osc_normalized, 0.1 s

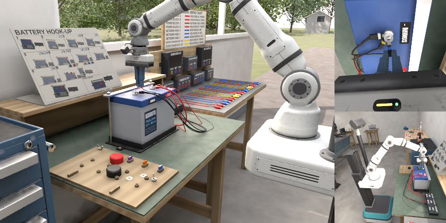R 664 66 246, 0 0 -100, 100 6 0, 7. Base. Camera -48 1008 487, 50 -82 -30, -85 -52 1

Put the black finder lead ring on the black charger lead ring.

[0.000, 0.000, 0.000, 0.000, 0.000, 0.000, 1.00, 0.000, 0.000, 0.000]
